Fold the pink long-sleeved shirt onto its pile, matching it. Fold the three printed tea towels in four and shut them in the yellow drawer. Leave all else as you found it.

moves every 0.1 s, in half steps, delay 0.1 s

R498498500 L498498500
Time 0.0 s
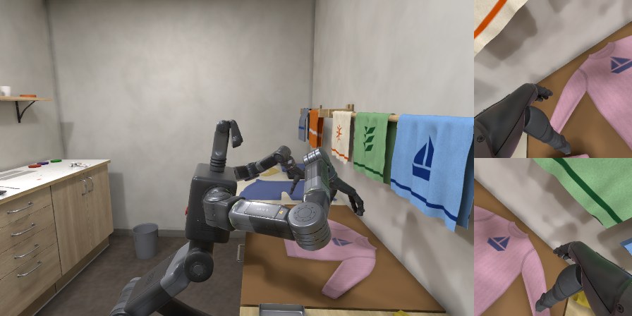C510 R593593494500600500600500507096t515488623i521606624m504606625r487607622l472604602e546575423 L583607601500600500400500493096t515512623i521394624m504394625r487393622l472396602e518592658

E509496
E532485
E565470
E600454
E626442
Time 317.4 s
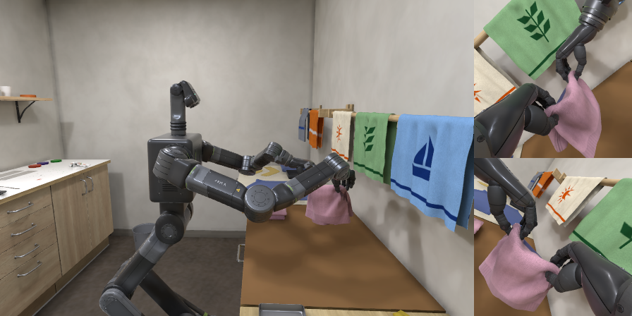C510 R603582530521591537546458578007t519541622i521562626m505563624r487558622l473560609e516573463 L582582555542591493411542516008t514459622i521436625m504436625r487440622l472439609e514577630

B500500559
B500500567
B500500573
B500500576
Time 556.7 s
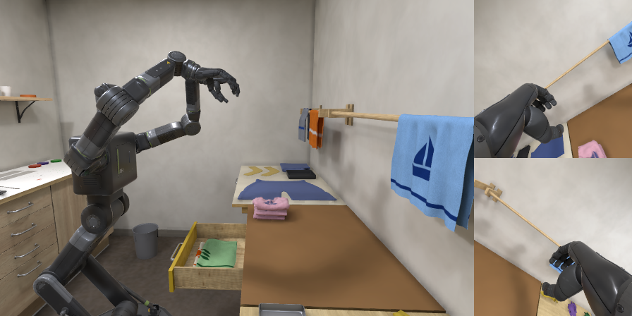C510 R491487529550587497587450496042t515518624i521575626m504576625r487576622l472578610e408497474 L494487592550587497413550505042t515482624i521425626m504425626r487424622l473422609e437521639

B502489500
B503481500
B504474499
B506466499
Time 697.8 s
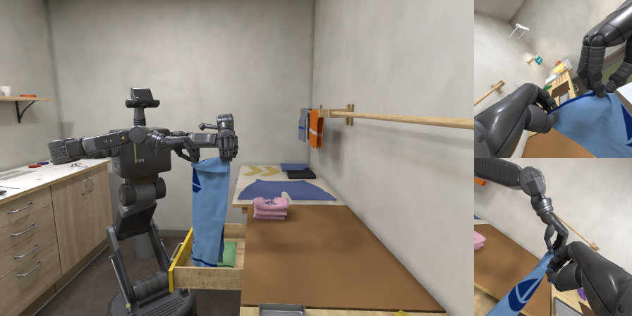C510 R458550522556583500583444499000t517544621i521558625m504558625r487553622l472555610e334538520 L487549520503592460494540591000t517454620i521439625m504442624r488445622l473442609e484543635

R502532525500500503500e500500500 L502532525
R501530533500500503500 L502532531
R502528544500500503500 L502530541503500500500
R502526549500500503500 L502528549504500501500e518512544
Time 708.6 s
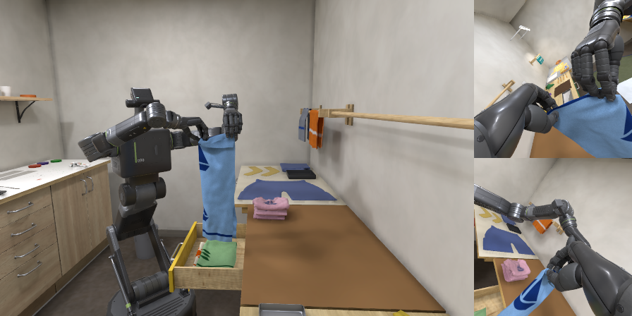C510 R462531544542583537562444555000t518545621i521559626m504558625r487553622l472555610e360535527 L491528543502593463494537593000t517454620i521439625m504442624r488445622l473442609e489533649

B505496501
B515488503
B527477506
B538469508
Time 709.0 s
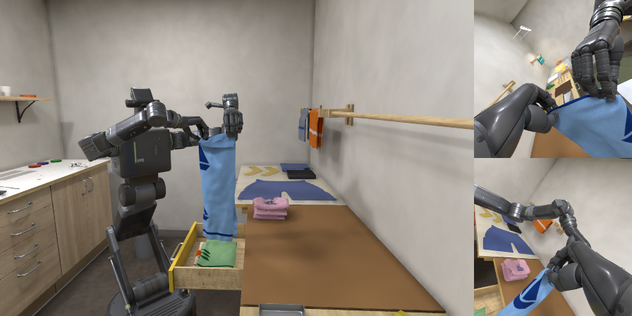C510 R463530542542583537561445556000t518545621i521559626m504558625r487553622l472555610e361536524 L492527541503592462494538592000t517454620i521439625m504442624r488445622l473442609e489533647

L497504482 B544463509
B546462510
B543464510
B536471508
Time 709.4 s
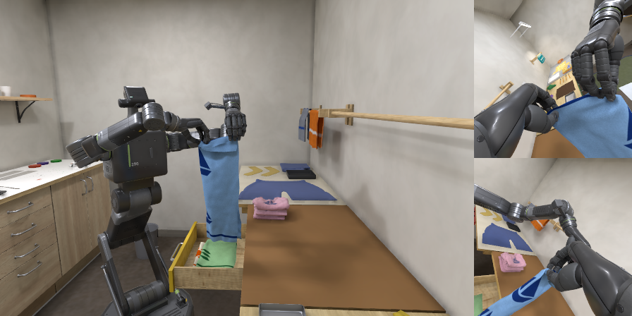C510 R466532517541583539560444557000t518545621i521559626m504558625r487553622l472555610e364536501 L495528517504593463491537593000t517454620i521439625m504442624r488445622l473442609e489533627

B526479505
B513489503
hold
hold
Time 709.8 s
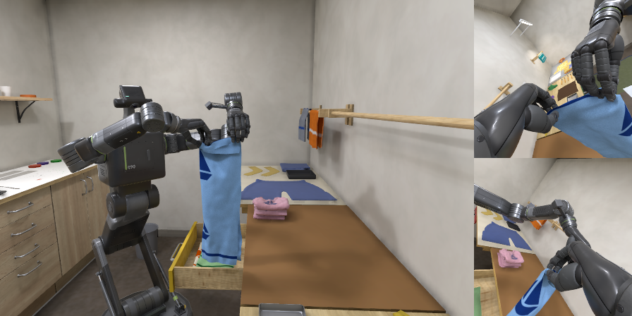C510 R468531507540583539559444558000t518545621i521559626m504558625r487553622l472555610e367535487 L497528507504593463490537592000t517454620i521439625m504442624r488445622l473442609e490533616

hold
R501500496
hold
hold
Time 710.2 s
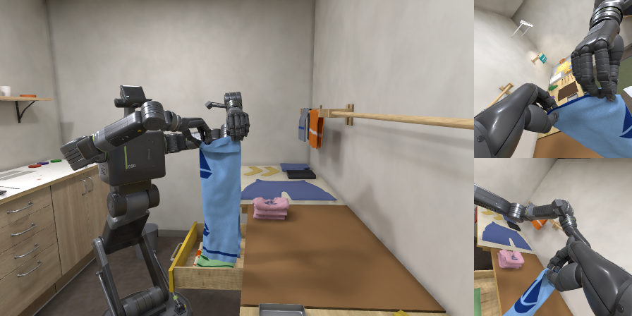C510 R468531509540583539559444558000t518545621i521559626m504558625r487553622l472555610e367535487 L497528509504593463490538592000t517454620i521439625m504442624r488445622l473442609e490533615

hold
hold
hold
hold
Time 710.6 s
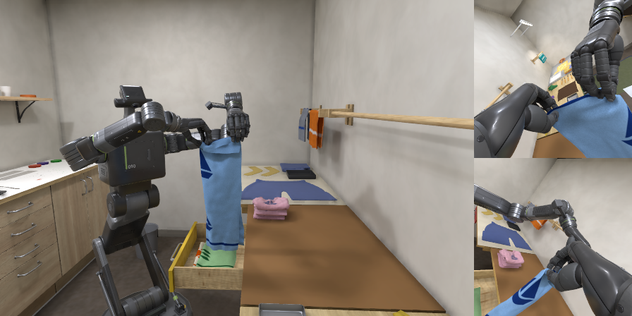C510 R468531508540583539559444558000t518545621i521559626m504557624r487553622l472555610e367535487 L497528509504593463490537592000t517454620i521439625m504442624r488445622l473442609e490533615

hold
hold
hold
hold
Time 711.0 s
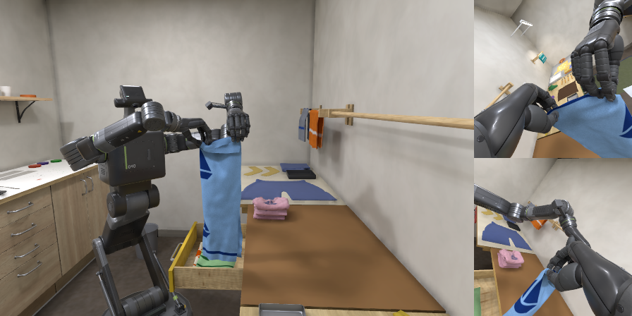C510 R468531508540583539559444558000t518545621i521559626m504557624r487553622l472555610e367535487 L497528508504593463490537592000t517454620i521439625m504442624r488445622l473442609e490533615

hold
hold
hold
hold
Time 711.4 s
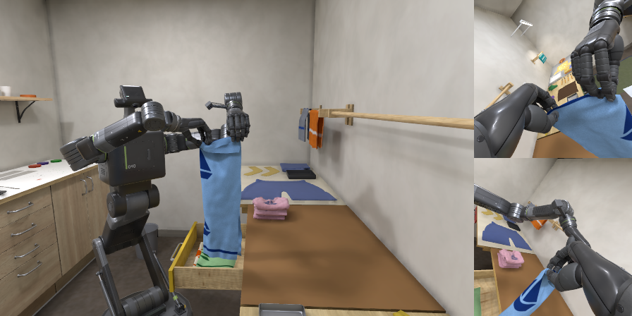C510 R468531508540583539559444558000t518545621i521559626m504557624r487553622l472555610e367535487 L497528509504593463490537592000t517454620i521439625m504442624r488445622l473442609e490533615

hold
hold
hold
hold
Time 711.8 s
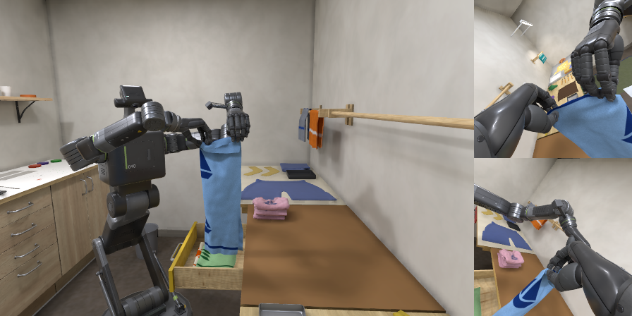C510 R468531508540583539559444558000t518545621i521559626m504557624r487553622l472555610e367535487 L497528509504593463490537592000t517454620i521439625m504442624r488445622l473442609e490533615

hold
hold
hold
hold
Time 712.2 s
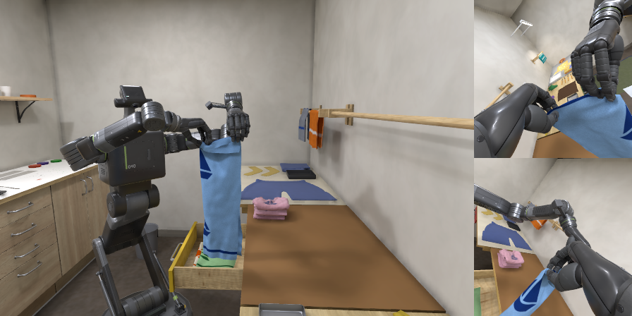C510 R468531508540583539559444558000t518545621i521559626m504557624r487553622l472555610e367535487 L497528509504593463490537592000t517454620i521439625m504442624r488445622l473442609e490533615

hold
hold
hold
hold
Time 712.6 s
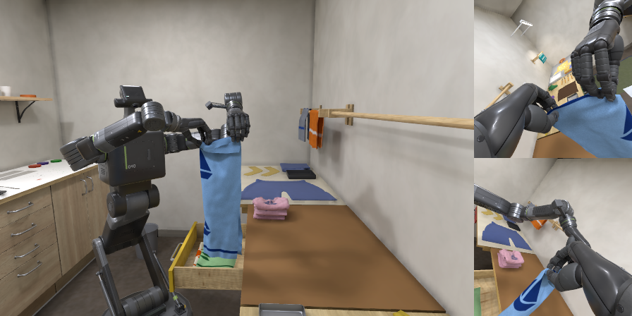C510 R468531508540583539559444558000t518545621i521559626m504557624r487553622l472555610e367535487 L497528509504593463490537592000t517454620i521439625m504442624r488445622l473442609e490533615

hold
hold
hold
R491498495 L491498495
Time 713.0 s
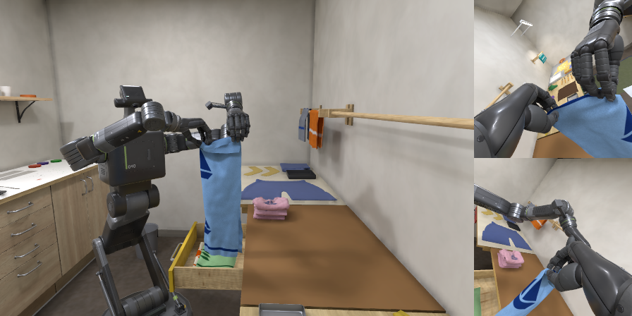C510 R468531508540583539559444558000t518545621i521559626m504557624r487553622l472555610e367535487 L497528509504593463490537592000t517454620i521439625m504442624r488445622l473442609e490533615

R486498489 L485498486
R478498482500502500500 L478498479500502500500
R477498478 L478498477
R475498477500502500500 L475498474
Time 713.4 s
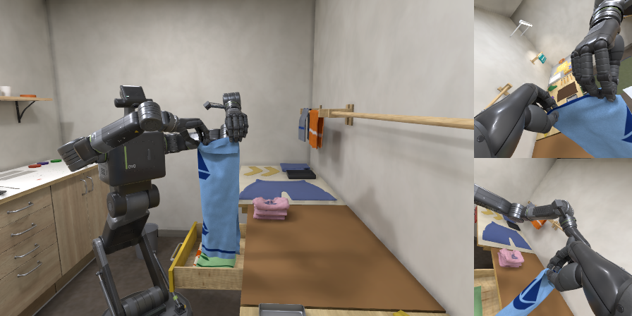C510 R466531506540583539560444558000t518545621i521559626m504557624r487553622l472555610e366536486 L495528506504593463490537592000t517454620i521439625m504442624r488445622l473442609e490533613

R475500477 L474498472
R474500475500502500500 L472500471500502500500
R474500472500502500500 L474500470
R474502470500502500500 L474502467499504499500
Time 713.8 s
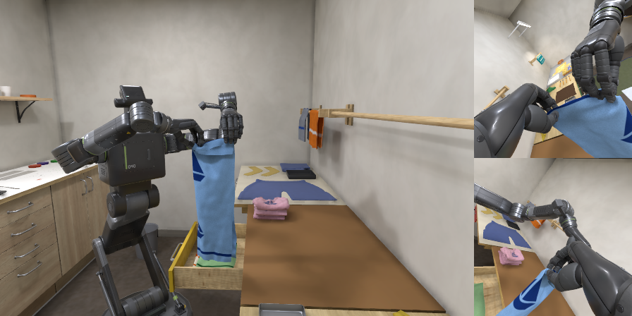C510 R461531501541583538560444557000t518545621i521559626m504557624r487553622l472555610e362537485 L491528500503593463491537592000t517454620i521439625m504442624r488445622l473442609e488532609

R474504470500502500500 L474502467
R476504470500504500500e481502493 L476504467
R479506469e483500495 L481506468500502500500
R484508471500502500500 L485508466
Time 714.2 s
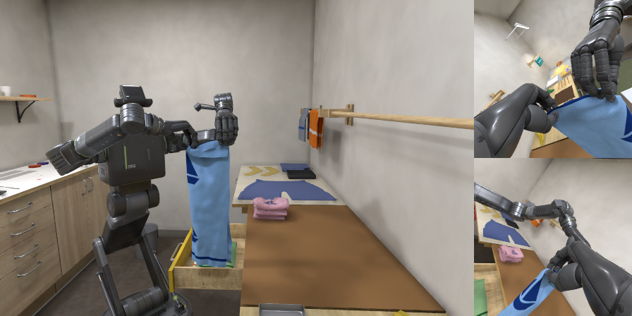C510 R457532494542583538561444556000t518545621i521559626m504557624r487553622l472555610e358538483 L486529493503593463493538592000t517454620i521439625m504442624r488445622l473442609e485532603

R488514469499502501500 L489514468500504500500
R493520469 L493520466500502500500
R496534469 L496534469
R498548473499500501500 L496548472e492518479
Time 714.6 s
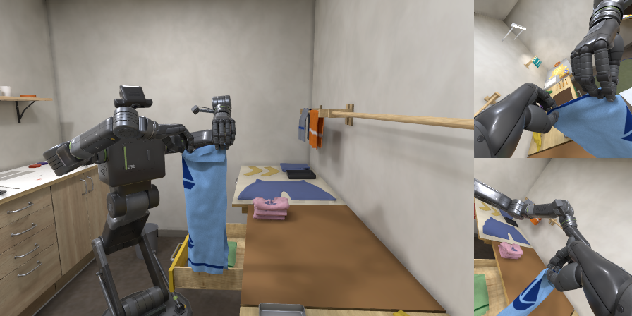C510 R455536488542583537562444555000t518545621i521559626m504557624r487553622l472555610e357539482 L484533487502593463495537593000t517454620i521439625m504442624r488445622l473442609e483533597

R499554477 L498554479503500500500e495518487
R498558487497500503500 L498558487
R497558497 L500558497
R499558507 L500560506
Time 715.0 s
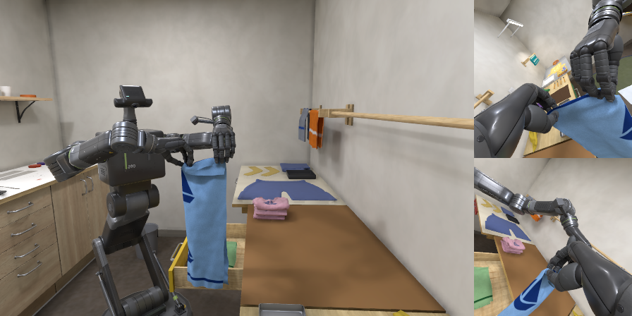C510 R455547484541584536563446556000t518545621i521559626m504557624r487553622l472555610e357543482 L484544482502594465495535593000t517454620i521439625m504442624r488445622l473442609e482536594

R500558511499500501500 L500558511501500501500
R500554514e487528499 L499554516
R501544517499500501500e487520499 L499544516503500500500
R499530524499500501500 L501530525
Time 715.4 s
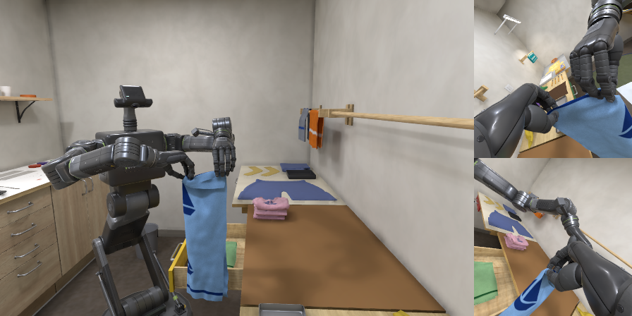C510 R455558485540585535563447556000t518545621i521559626m504557624r487553622l472555610e355549481 L484555484502594465494535594000t517454620i521439625m504442624r488445622l473442609e484543597

R501522537 L501522534503500500500
R501514548499500501500 L501516548
R502512559 L502514559
R502510565499500501500 L503510566
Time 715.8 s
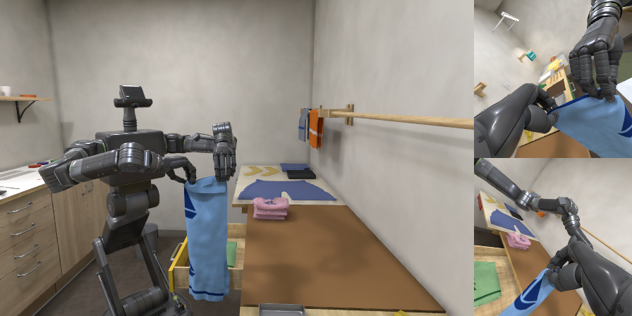C510 R455562492539585535564448556000t518545621i521559626m504557624r487553622l472555610e352552481 L484560491502594467494533594000t517454620i521439625m504442624r488445622l473442609e487546603

R503510569 L505508568503500500500
R503510566499500501500 L505510565e519504559
R503512561499502501500e493500499 L503510561
R502512557499502501500e496496499 L502512559504500501500
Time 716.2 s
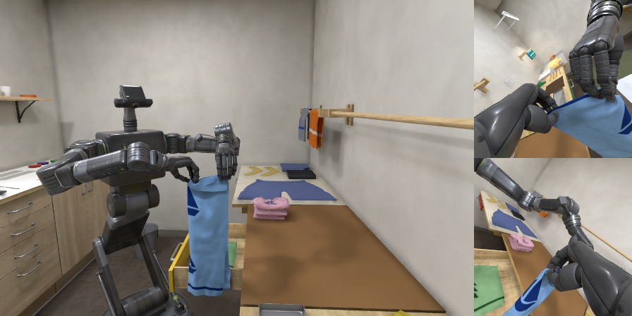C510 R456565504538586534564449557000t518545621i521559626m504557624r487553622l472555610e350554480 L485562503502595467494533594000t517454620i521439625m504442624r488445622l473442609e491549614

R502510557499502501500 L502510557
R500512558497502503500 L502512557504500501500
R502512559497502503500 L503514558504500501500
R502510557497502503500 L503512558506500500500
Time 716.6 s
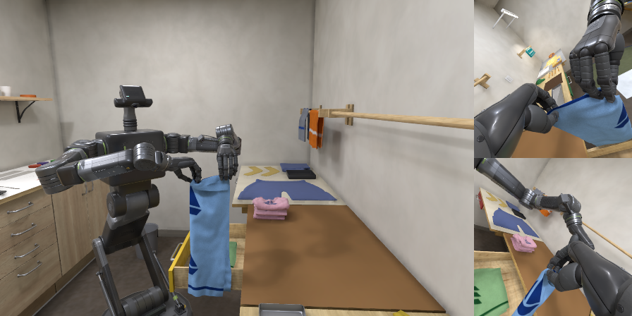C510 R457568515538587532566451556000t518544621i521559626m504557624r487553622l472555610e349553480 L486565514502595469494531595000t517454620i521439625m504442624r488445622l473442609e493549625

R502512557497502503500 L502512557
R503514555 L500514555503500500500
R502516554499502501500e510486501 L500516555504500501500
R500520552497504503500e510484501 L502518554
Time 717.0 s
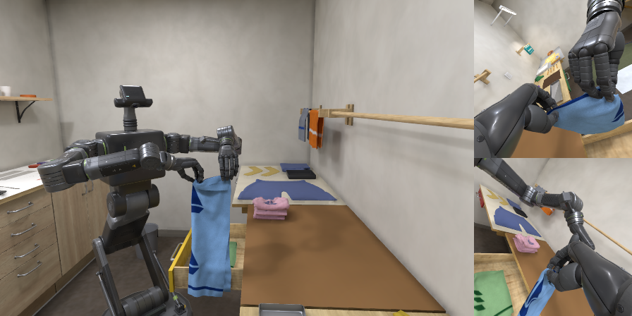C510 R458571525536588530568453557000t518544621i521559626m504557624r487553622l472555610e350552480 L487568524502596472494528596000t517454620i521439625m504442624r488445622l473442609e494551634

R500522552497504503500e510480501 L502520554506502500500
R500524552497504503500e516488504 L502524551506502500500
R502524551497504503500e520486505 L500526550506500500500
R500528550e520486505 L501528548504500501500
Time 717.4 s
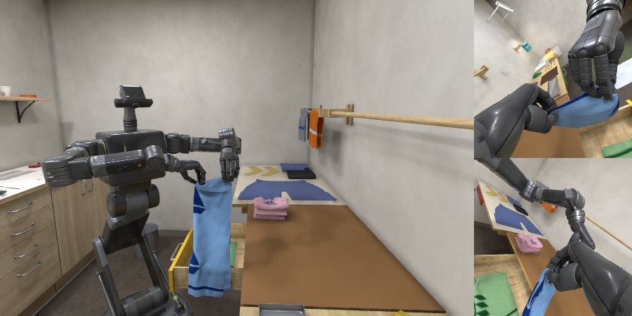C510 R458575535535589528570455556000t518544621i521559626m504557624r487553622l472555610e352549481 L487572535502597475494525597000t517454620i521439625m504442624r488445622l473442609e494552644

R500530547497502503500e520482505 L500530550504500501500
R500530547497502503500 L501530548506500500500
R500530550496504504500 L500530547506500500500
R500530550499504504500 L501530548506500500500
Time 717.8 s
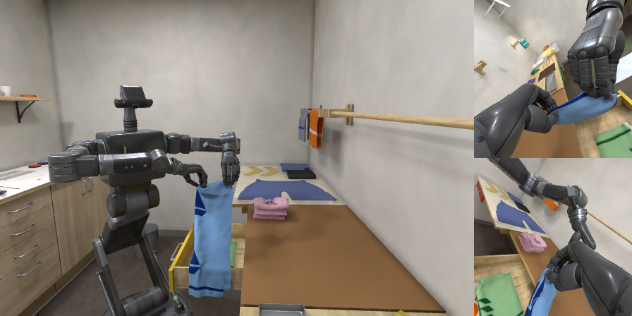C510 R459581544534591525572458555000t518544621i521559626m504557624r487553622l472555610e356546482 L488578544501597478494522597000t517454620i521439625m504442624r488445622l473442609e492553653

R501530548499504504500 L501530548504500501500
R501532545497504503500 L500530547506500500500
R500532547496506504500 L499532545506500500500
R497532547496506504500 L499532545506500500500
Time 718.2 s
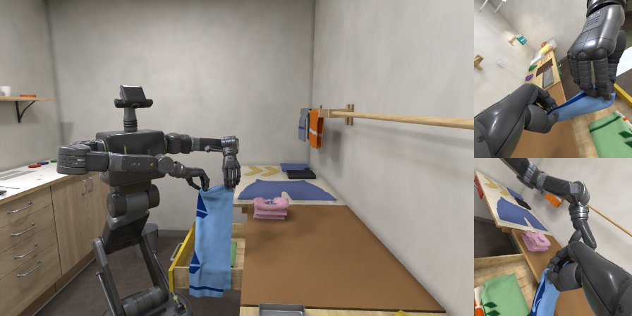C510 R460588553532592523575461554000t518544621i521559626m504557624r487553622l472555610e363541484 L489585553501598481494519598000t517454620i521439625m504442624r488445622l473442609e490554662

R500532547497506506500 L500534547506500500500
R500532547499506504500 L501532545506500500500
R501528548497506503500 L501528545506500500500
R501522548496506504500 L500522547507500501500
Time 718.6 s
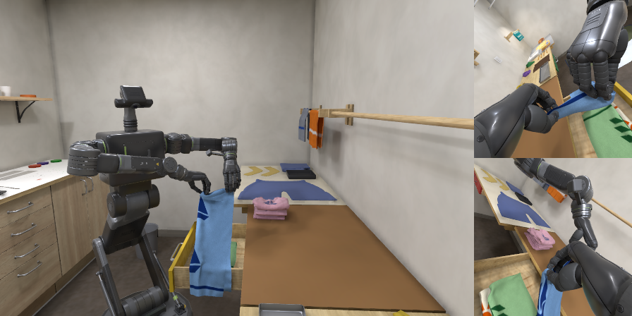C510 R460594562530593520578464551000t518544621i521559626m504557624r487553622l472555610e369543487 L489591562501599484494516599000t517454620i521439625m504442624r488445622l473442609e487554670

R500518550496506504500 L500518550507500501500
R500514552497506506500 L500514550507500501500
R500512552497508506500 L500512550507500501500
R502508551496508504500 L501508548507500501500
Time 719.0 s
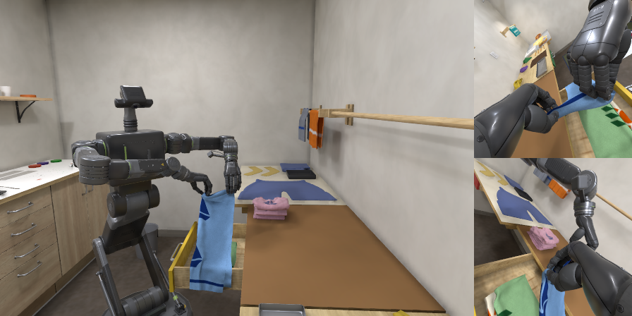C510 R461598572527595517581468549000t517544621i521559626m504557624r487553622l472555610e376551491 L490595571500599488494512599000t517454620i521439625m504442624r488445622l473442609e483552677

R501506548496508504500 L500506547508500500500
R501502545496506504500 L500504544
R500502541497506506500 L498500540506500500500
R500498538497506506500e535494530 L501498537506500500500
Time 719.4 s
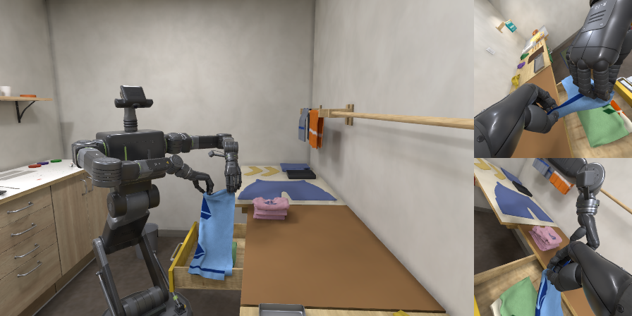C510 R461600581525596513585472546000t517544621i521559626m504557624r487553622l472555610e383554497 L490597581500600493494507600000t517454621i521439625m504442624r488445622l473442609e479549684

R500496535497506506500 L501496534507500501500
R500494533497506506500 L501494531507500501500
R499496530 L501494528506500500500
R499494527497504503500 L499494524506500500500
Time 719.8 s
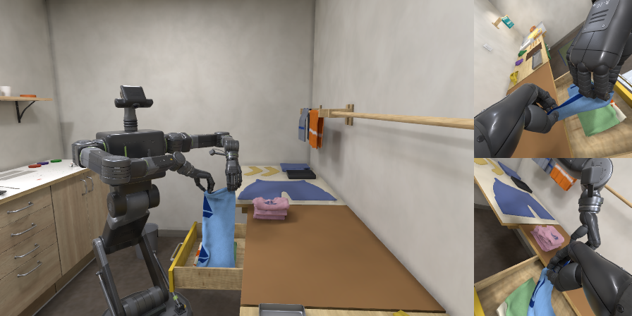C510 R462599588521597510587477542000t517544621i521559626m504557624r487553622l472555610e390553503 L491596588500600497494503600000t517454621i521439625m504442624r488445622l473442609e475547689

R501494523497504503500e521512525 L499494521
R499494521497504503500e518516522 L499494518504500501500
R501496517e515522522 L501494517
R500496511499502501500e512512517 L499496510
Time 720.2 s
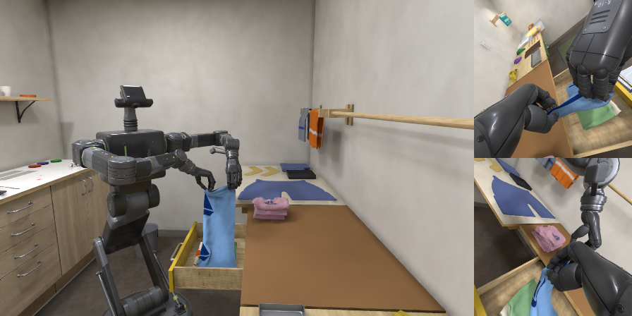C510 R462599592520598509589479541000t517544621i521559626m504557624r487553622l472555610e393555506 L491596592500600499494501600000t517454621i521439625m504442624r488445622l473442609e474545691

R499496504 L497496503501500499500
hold
hold
hold
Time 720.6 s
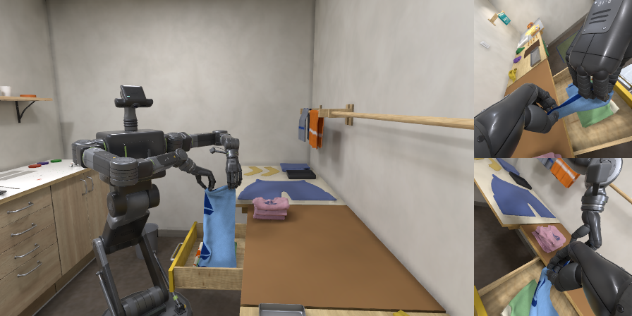C510 R462598593519598508589479540000t517544621i521559626m504557624r487553622l472555610e394557508 L491596593500600500494500600000t517454621i521439625m504442624r488445622l473442609e473545692

hold
hold
L500498497
hold
L498498496
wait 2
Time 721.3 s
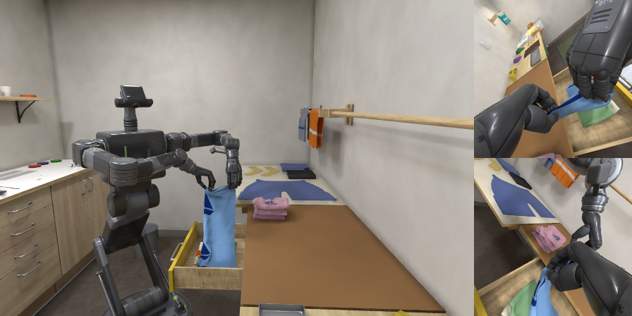C510 R462598593519598508589479540000t517544621i521559626m504557624r487553622l472555610e394557508 L491596592500600500494500600000t517454621i521439625m504442624r488445622l473442609e473545691

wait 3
R499504501 L499504501
R499510504501502499500 L499510504499502501500
R499518507501504499500 L500518506497502500500
R499522507501504499500 L502522507
